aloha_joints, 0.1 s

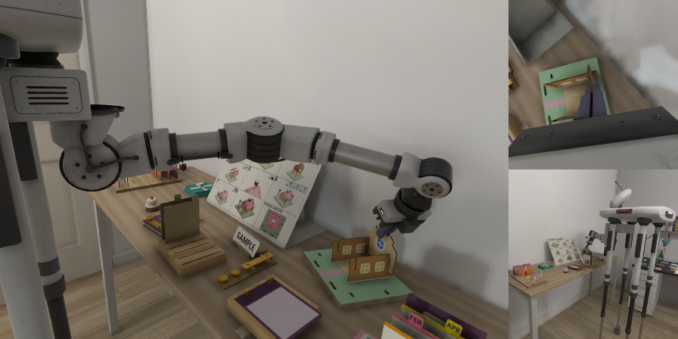R joints 10 98 110 47 97 100 55, 862 -253 935, 18 50 -84, 95 -32 1, 2. Torso joints 648. Base. Camera 210 -676 1301, 50 82 -29, 86 -51 4
[0.178, 1.706, 1.918, 0.816, 1.694, 1.744, 0.955, 0.02, 0.648, 0.000, 0.000, 0.000]

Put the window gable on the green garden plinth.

[0.179, 1.686, 1.927, 0.822, 1.701, 1.724, 0.946, 0.00, 0.648, 0.000, 0.000, 0.000]
